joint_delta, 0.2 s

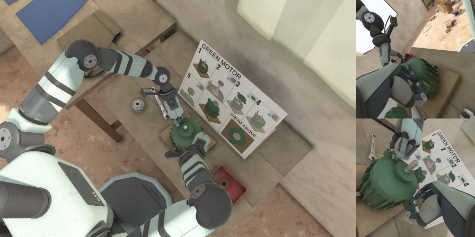R joints 116 13 28 114 13 30 -30, 489 -79 117, 3 1 -100, 91 41 3, 11, tips 14 23 90, 15 56 91, 6 36 62, -8 34 55. L joints 108 10 16 80 -26 -40 -92, 488 67 119, -3 -6 -100, 26 96 -6, 11, tips 15 -22 91, 14 -56 92, 5 -37 62, -8 -34 55. Torso joints 768. Base. Camera 317 -271 1136, 17 30 -94, 75 -66 -8

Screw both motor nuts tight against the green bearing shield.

R494549435443298323189501t500500500i500500500m500500500r500500500 L529539523594564641560501t500500500i500500501m500500500r500500499 B500500500
